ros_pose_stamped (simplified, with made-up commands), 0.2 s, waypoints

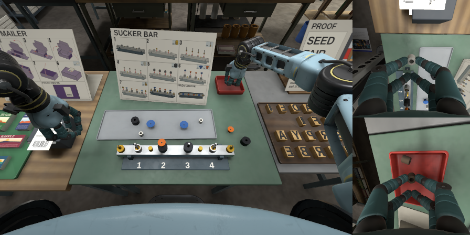R 674 -271 43, 28 -2 -96, -96 1 -28, 11, tips 19 -13 131, 19 14 131, -19 7 129, -19 -6 129. L 331 319 164, 0 0 -100, 100 0 0, 11, tips 19 14 130, 19 -13 130, -19 -7 128, -19 5 128. Base. Head 0 57. Camera 124 1 561, 54 0 -84, 0 -100 0
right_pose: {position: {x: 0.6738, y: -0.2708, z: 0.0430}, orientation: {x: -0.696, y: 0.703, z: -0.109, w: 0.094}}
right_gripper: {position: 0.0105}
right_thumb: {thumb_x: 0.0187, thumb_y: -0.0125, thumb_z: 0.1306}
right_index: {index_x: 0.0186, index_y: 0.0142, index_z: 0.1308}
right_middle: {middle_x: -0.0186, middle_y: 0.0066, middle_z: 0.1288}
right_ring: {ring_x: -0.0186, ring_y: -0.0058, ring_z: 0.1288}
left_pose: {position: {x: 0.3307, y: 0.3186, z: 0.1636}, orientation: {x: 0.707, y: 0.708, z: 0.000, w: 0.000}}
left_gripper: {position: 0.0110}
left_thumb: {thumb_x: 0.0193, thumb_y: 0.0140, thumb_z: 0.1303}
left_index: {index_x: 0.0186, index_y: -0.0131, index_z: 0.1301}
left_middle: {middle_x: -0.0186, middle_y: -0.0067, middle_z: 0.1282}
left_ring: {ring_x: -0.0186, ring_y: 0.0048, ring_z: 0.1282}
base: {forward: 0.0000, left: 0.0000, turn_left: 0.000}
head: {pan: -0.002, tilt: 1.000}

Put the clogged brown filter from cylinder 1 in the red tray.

right_pose: {position: {x: 0.6758, y: -0.2708, z: 0.0290}, orientation: {x: -0.696, y: 0.702, z: -0.115, w: 0.097}}
right_gripper: {position: 0.0000}
right_thumb: {thumb_x: 0.0187, thumb_y: -0.0044, thumb_z: 0.1277}
right_index: {index_x: 0.0196, index_y: 0.0022, index_z: 0.1263}
right_middle: {middle_x: -0.0186, middle_y: 0.0004, middle_z: 0.1260}
right_ring: {ring_x: -0.0186, ring_y: -0.0007, ring_z: 0.1265}
left_pose: {position: {x: 0.3309, y: 0.3188, z: 0.1633}, orientation: {x: 0.706, y: 0.709, z: 0.000, w: 0.001}}
left_gripper: {position: 0.0000}
left_thumb: {thumb_x: 0.0190, thumb_y: 0.0050, thumb_z: 0.1267}
left_index: {index_x: 0.0176, index_y: 0.0019, index_z: 0.1241}
left_middle: {middle_x: -0.0186, middle_y: 0.0024, middle_z: 0.1239}
left_ring: {ring_x: -0.0186, ring_y: -0.0036, ring_z: 0.1248}
base: {forward: -0.0003, left: 0.0001, turn_left: 0.000}
head: {pan: -0.004, tilt: 1.000}
